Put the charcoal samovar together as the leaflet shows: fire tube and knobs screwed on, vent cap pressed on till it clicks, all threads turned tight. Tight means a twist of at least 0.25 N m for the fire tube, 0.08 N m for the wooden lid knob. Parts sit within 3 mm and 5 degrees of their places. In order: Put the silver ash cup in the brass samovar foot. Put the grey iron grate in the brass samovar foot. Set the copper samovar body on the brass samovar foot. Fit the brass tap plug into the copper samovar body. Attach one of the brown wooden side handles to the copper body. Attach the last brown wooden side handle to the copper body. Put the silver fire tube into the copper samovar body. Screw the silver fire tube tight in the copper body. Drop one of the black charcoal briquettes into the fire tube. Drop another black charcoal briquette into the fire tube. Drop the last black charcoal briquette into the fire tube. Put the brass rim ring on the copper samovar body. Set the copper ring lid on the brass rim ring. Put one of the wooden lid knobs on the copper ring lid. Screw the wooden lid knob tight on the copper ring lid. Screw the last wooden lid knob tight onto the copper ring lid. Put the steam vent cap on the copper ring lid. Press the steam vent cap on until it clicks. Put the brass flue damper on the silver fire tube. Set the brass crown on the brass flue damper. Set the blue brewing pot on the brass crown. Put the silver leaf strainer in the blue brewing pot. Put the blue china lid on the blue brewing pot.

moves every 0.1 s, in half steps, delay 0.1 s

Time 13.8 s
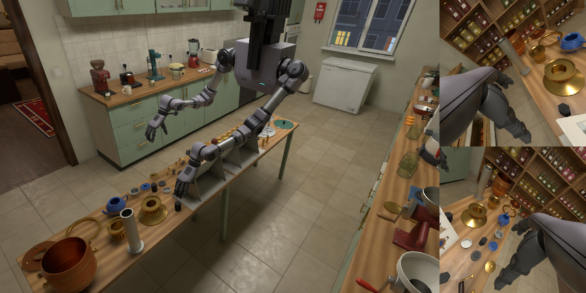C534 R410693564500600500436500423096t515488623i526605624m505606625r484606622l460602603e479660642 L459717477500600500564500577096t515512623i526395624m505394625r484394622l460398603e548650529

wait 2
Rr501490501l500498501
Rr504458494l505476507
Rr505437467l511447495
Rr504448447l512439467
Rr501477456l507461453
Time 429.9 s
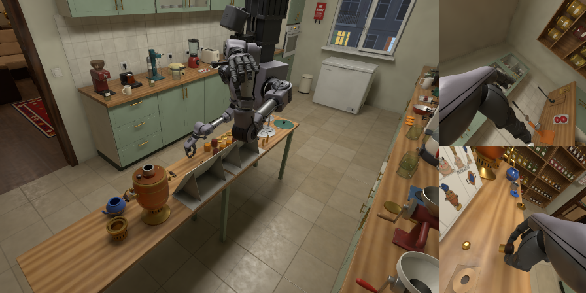C534 R451758605502600499415501447010t514529624i522563625m505545563r488542556l472539552e538683653 L513561424516569430511570571096t515512623i526395624m505394625r484394622l460398603e528623467

R460494452523496530500
R460500459522492528500
R460506463523490528500
R463510465522488526500
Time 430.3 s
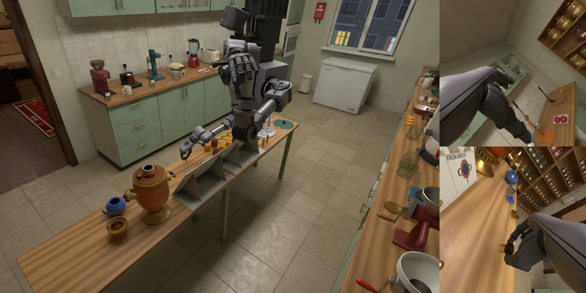C534 R442758597482597513418493443010t514529624i522563625m505545563r488542556l472539552e539687641 L513561423516569430511570571096t515512623i526395624m505394625r484394622l460398603e528623467

R463512467522486526500
R461512469522484528500
R461512469520484528500
R462514471520484526500
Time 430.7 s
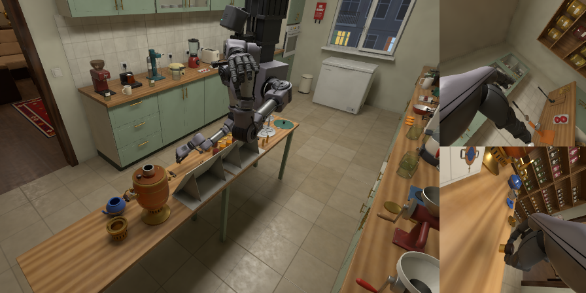C534 R432760590458587527428487432010t514529624i522563625m505545563r488542556l472539552e532690631 L513561423517569430511570571096t515512623i526395624m505394625r484394622l460398603e528623467

R462514471520484526500
R460516471520484526500
R462516471520484526500
R460516473520484526500
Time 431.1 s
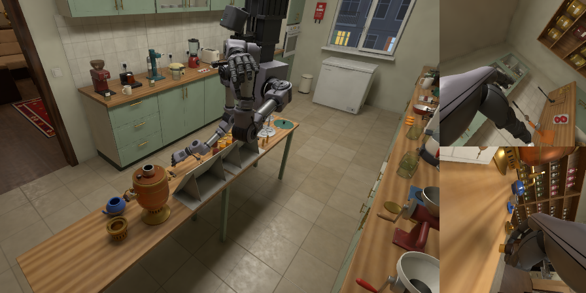C534 R423763583439572534440486422010t514529624i522563625m505545563r488542556l472539552e520691630 L513561423517569430511570571096t515512623i526395624m505394625r484394622l460398603e528623467

R462516475518486523500
R467518480515486519500
R478520484510490514500
R487518494507494507500
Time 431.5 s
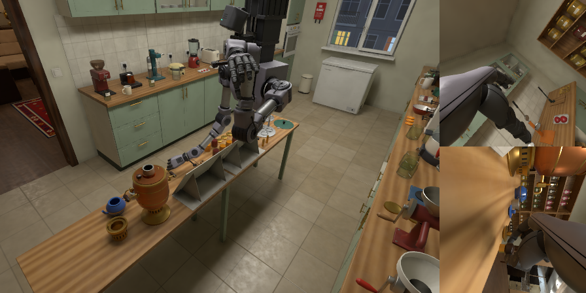C534 R416767578426558535449487415010t514529624i522563625m505545563r488542556l472539552e509692626 L513561423517569430511570571096t515512623i526395624m505394625r484394622l460398603e528623467

R494512497504496503500
R498506500
hold
hold
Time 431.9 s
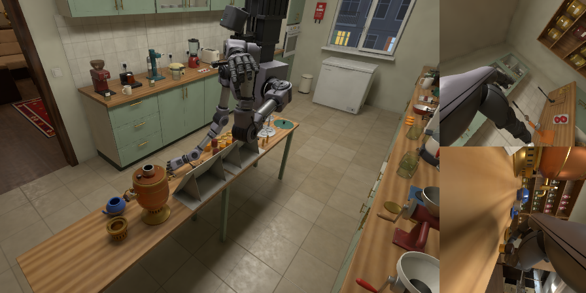C534 R415768578425556535451488414010t514529624i522563625m505545563r488542556l472539552e507691626 L513561423516569430511570571096t515512623i526395624m505394625r484394622l460398603e528623467

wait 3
R500502500498500500500
R498506500496500499500
R498508502494500499500t504511498r500501500l500501499
R498508502494500499500
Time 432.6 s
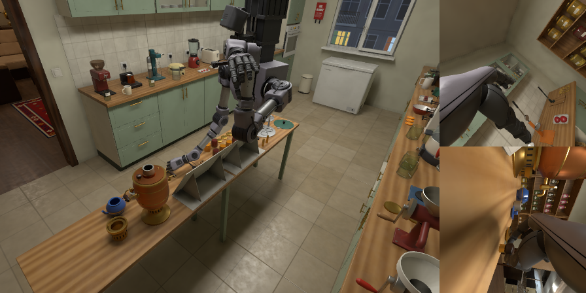C534 R415770578425557533451486414010t515529624i522563625m505545563r488542556l472540551e506691626 L513561423516569430511570571096t515512623i526395624m505394625r484394622l460398603e528623467

R500508502496500499500
R500506500
R500506500
R500506500
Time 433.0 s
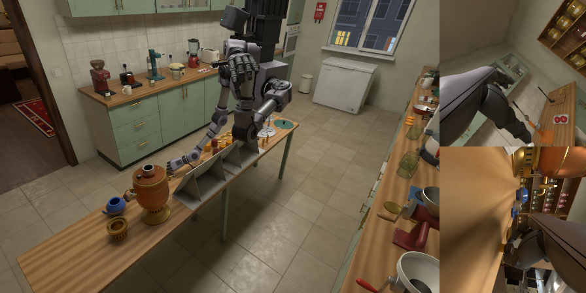C534 R415771578425558532451484415011t516529625i522563625m505545563r488543556l472540551e504691626 L513561423516569430511570571096t515512623i526395624m505394625r484394622l460398603e528623467

R500506500
R500500500
hold
hold
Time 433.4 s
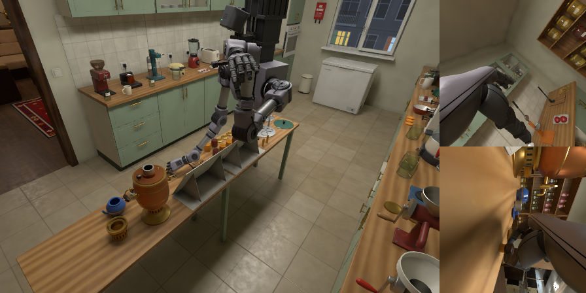C534 R415771578425558532451484415010t515529625i522563625m505545563r488543556l472540551e504691625 L513561423516569430511570571096t515512623i526395624m505394625r484394622l460398603e528623467

Rt502511497
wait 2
Rt501507498i499493498
Rt500502500i500498500
Rt500499500i500501500
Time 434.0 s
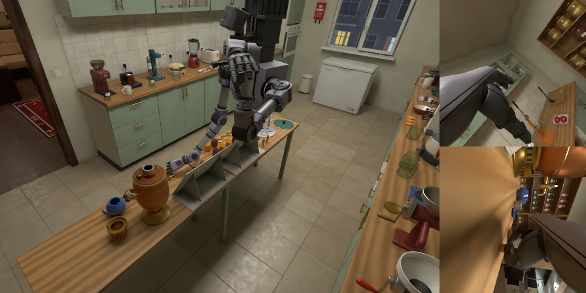C534 R415771578425558532451484415011t515529624i522563625m505545563r488543556l472540551e504691625 L513561423516569430511570571096t515512623i526395624m505394625r484394622l460398603e528623467

hold
Rt501499500i500501500
Rt501499500i500501500
Rt500496500i500504500
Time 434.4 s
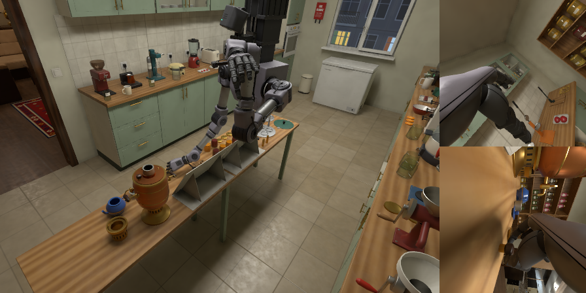C534 R415771578425558532451484415013t515527625i522565626m505545563r488543556l472540551e504691625 L513561423516569430511570571096t515512623i526395624m505394625r484394622l460398603e528623467

Rt500493500i501507500m500499504r500498504l500499503
Rm500500506r500497506l501498505
R500498500t500497500m500500506r500497507l501498506
R500492500m500500506r500499506l500498505
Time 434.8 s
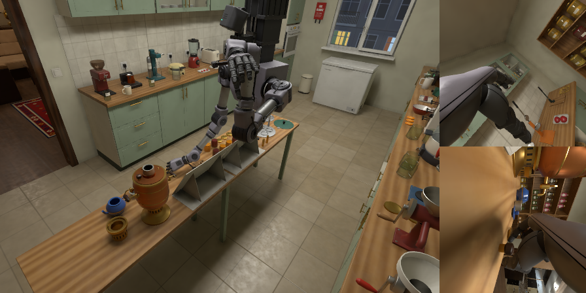C534 R415771578425558532451484415023t515520625i523572626m505544568r489541560l473539554e504691625 L513561423516569430511570571096t515512623i526395624m505394625r484394622l460398603e528623467

R500486500m500499505r500500504l500499504
R500478500r500500503
R500472500m500500502
R500474500r500500501
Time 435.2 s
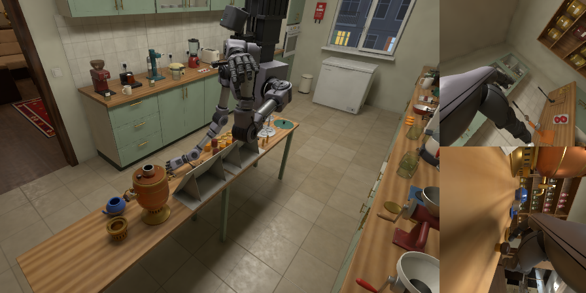C534 R415767578425558532451484415023t515520625i523572626m505543573r489540566l473537559e508691628 L513561423516569430511569571096t515512623i526395624m505394625r484394622l460398603e528623467

R502482500
hold
R500498500
hold
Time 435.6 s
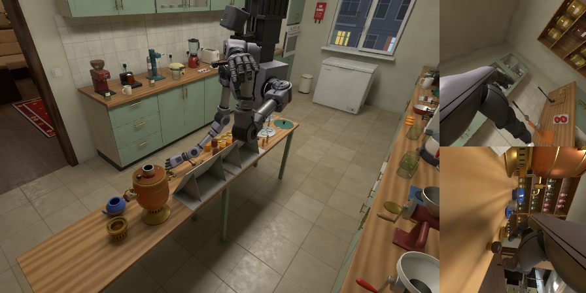C534 R415764578425558532451484415023t515520625i523572626m505544574r489540566l473537559e510691628 L513561423516569430511570571096t515512623i526395624m505394625r484394622l460398603e528623467

hold
Rt500499500i500502500m500500501
Rt500492501i501510502m500501512
Rt500481501i502521501m500514535
Rt500473499i502525500m500537547
Rt500475497i502522497m500557537
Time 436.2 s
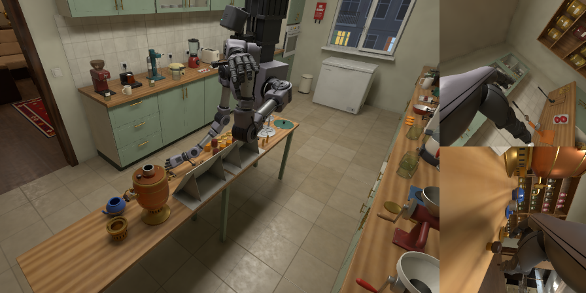C534 R415764578425558532451484415056t515503626i525592627m505555609r489540566l473537559e509691628 L513561423516569430511570571096t515512623i526395624m505394625r484394622l460398603e528623467

Ri501513497m500543518
Rm500528502
Rm500512499
hold
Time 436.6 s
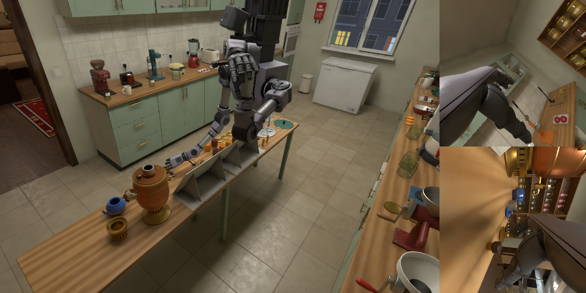C534 R415764578425558532451484415096t515488623i526605624m505603625r489540566l473537559e509691628 L513561423516569430511570571096t515512623i526395624m505394625r484394622l460398603e528623467

hold
hold
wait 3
R500498502496502497500t500508502i499494501m500497500
R499496504495506495500t500512502i499490501m500493500
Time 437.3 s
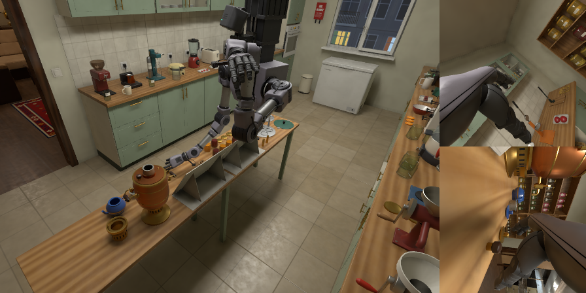C534 R415764578426559532450484415096t515489623i526604625m505605625r489540566l473537559e510691629 L513561423516569430511570571096t515512623i526395624m505394625r484394622l460398603e528623467

R499492508491510492500t500514501i499488501m500490500
R498488512486514489500t500513500i499489500m500489500
R497482518482516485500t500510500i499490500m500489500
R497482520481518482500t500510500i499490500m500489500
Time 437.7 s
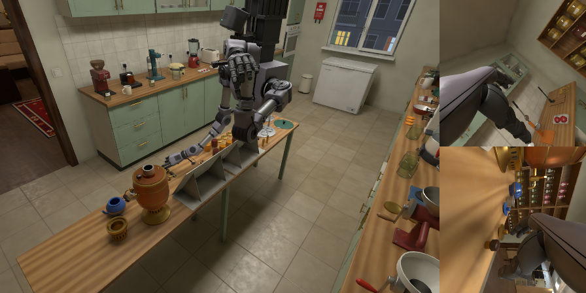C534 R415762580433567533442481421073t515504624i524590625m505594625r489540566l473537559e511692629 L513561423516569430511570571096t515512623i526395624m505394625r484394622l460398603e528623467

R499484518479520482500t500508500i499489500m500489500
R497484518479520480500i499490500m500489500
R496486511481516479500t500504500i500495500m500490500
R497492506482514477500t500503500i500497500m500495500
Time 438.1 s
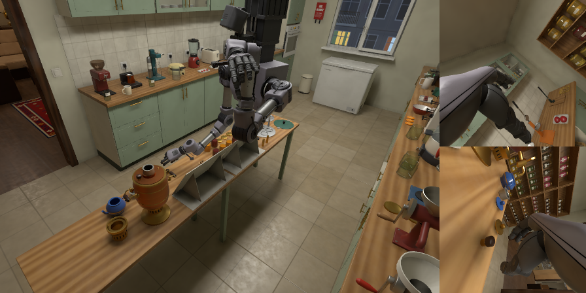C534 R415759584451582528428479434050t515514624i523577626m505579625r489540566l473537559e516692628 L513561424516569430511569571096t515512623i526395624m505394625r484394622l460398603e528623467

R496498497482510475500t500503500i500498500m500497500
R495502491482506473500t500504500
R494504487483502471500i500498500m500498500
R496508487483502469500t500501500i500499500m500499500
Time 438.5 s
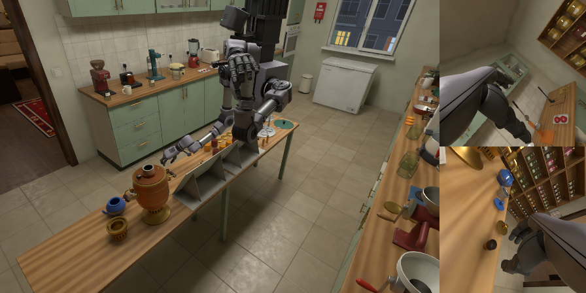C534 R414760582470594518421486440043t515518624i523575626m505576625r489540566l473537559e515692624 L514561423516569430511570571096t515512623i526395624m505394625r484394622l460398603e528623467

R496508487483502469500t500501500i500501500
R495506485481502470500i500501500
R496506487482502473500
R495506491488502478500
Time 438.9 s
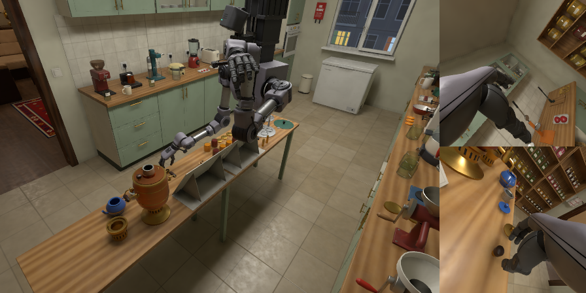C534 R414762579491599505419496442042t515518624i523576626m505575625r489540566l473537559e508691624 L513561423516569430511570571096t515512623i526395624m505394625r484394622l460398603e528623467

R497504493491500484500
R499502496494500489500
hold
hold
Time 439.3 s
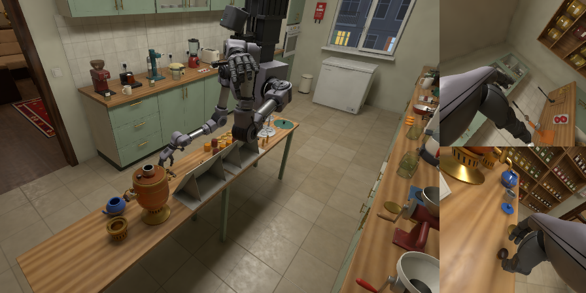C534 R414763578500600500418500442042t515518624i523576626m505575625r489540566l473537559e504691624 L513561424516569430511570571096t515512623i526395624m505394625r484394622l460398603e528623467

hold
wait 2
R500504500
R500510500
R500518500
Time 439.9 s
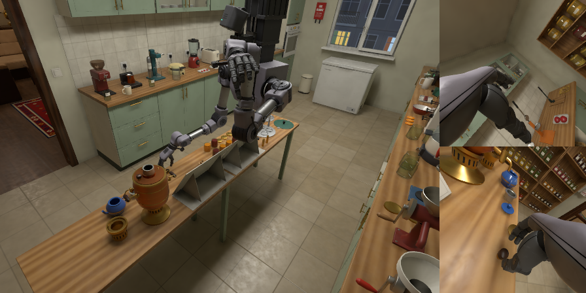C534 R414763578500600500418500442042t515518624i523576626m505575625r489540566l473537559e504691624 L513561423516569430511570571096t515512623i526395624m505394625r484394622l460398603e528623467

R500526498
R500530498
R500528500
R500520500
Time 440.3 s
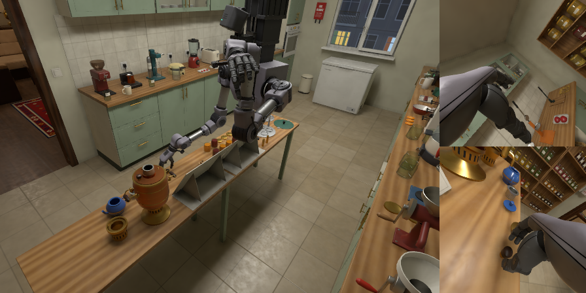C534 R414769578500600500418500442042t515518624i523576626m505575625r489540566l473537559e502691622 L513561423517569430511570571096t515512623i526395624m505394625r484394622l460398603e528623467

R500514500t500502500i500498500m500499500
Rt500505500i499495500m500495500
R500502500498498500500
Rt500505500i499494500m500495500
